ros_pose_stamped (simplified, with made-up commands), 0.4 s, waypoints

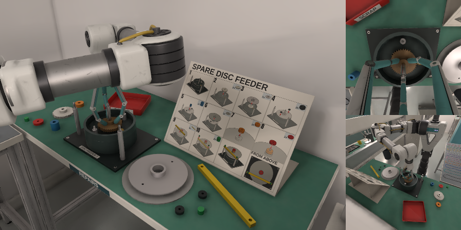R 481 -61 88, 0 0 -100, -52 -86 0, 26, tips 0 -19 199, 17 10 199, -17 10 199. Base. Camera -64 -774 627, 67 54 -51, 62 -78 0
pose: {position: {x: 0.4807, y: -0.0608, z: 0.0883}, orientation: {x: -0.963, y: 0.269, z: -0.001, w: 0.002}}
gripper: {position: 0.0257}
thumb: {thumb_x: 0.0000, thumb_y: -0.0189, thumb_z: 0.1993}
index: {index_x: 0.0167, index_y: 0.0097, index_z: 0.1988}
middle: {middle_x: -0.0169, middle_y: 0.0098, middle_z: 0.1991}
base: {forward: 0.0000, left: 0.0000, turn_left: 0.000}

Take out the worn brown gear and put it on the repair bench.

pose: {position: {x: 0.4935, y: -0.0638, z: 0.2039}, orientation: {x: -0.963, y: 0.269, z: -0.001, w: 0.001}}
gripper: {position: 0.0107}
thumb: {thumb_x: 0.0000, thumb_y: -0.0083, thumb_z: 0.1963}
index: {index_x: 0.0051, index_y: 0.0027, index_z: 0.1948}
middle: {middle_x: -0.0040, middle_y: 0.0021, middle_z: 0.1943}
base: {forward: 0.0000, left: -0.0001, turn_left: 0.000}
